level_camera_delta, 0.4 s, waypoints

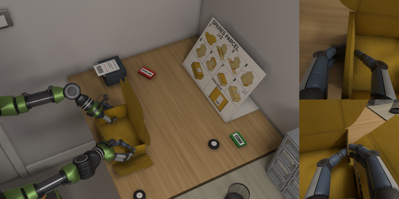R -80 1312 777, 86 43 28, 30 0 -95, 0, tips 0 -9 145, 12 6 146, -12 6 146. L -169 1335 978, 61 75 26, 40 0 -92, 17, tips 0 20 144, 12 -14 146, -12 -15 145. Base. Camera 2121, 0 78 63, 100 0 0

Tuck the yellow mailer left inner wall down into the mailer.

R499503502501500496501t500516492i500488494m500486494 L500501500500500500483t500473489i500526489m500525489 B500500500
